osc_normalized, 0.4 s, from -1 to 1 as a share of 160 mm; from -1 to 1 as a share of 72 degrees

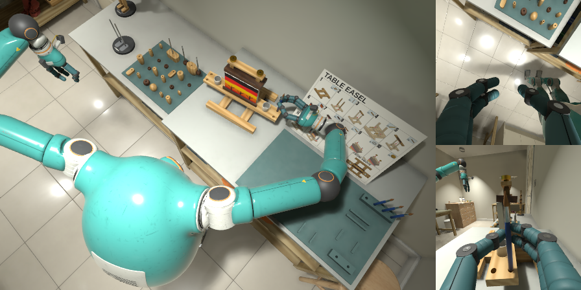R 564 -333 168, 27 96 1, 96 -27 2, 6, tips 0 -12 145, 12 10 147, -12 11 147. L 341 441 302, 0 0 -100, 0 -100 0, 30, tips 0 25 146, 12 -23 147, -12 -23 147. Base. Camera -25 -278 1102, 33 13 -93, 32 -95 -2

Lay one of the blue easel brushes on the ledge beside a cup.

[-0.001, 0.001, -0.017, 0.000, 0.000, 0.000, 1.00, 0.000, 0.000, 0.000, 0.000, 0.000, 0.000, 0.000, 0.000, 0.000, 0.000, 0.000, 0.000, 0.000, 0.000, 0.000, 0.52, 0.000, 0.000, 0.000, 0.000, 0.000, 0.000, 0.000, 0.000, 0.000, 0.000, 0.000, 0.000]
